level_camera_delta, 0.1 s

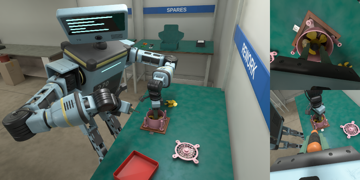R -65 494 702, 37 67 64, 86 0 -51, 30. L 87 679 887, 1 100 0, 1 0 100, 34. Base. Camera 751, -3 49 87, 100 6 0

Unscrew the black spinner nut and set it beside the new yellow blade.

R500500500500500500470 L500500500500558501500 B500500500
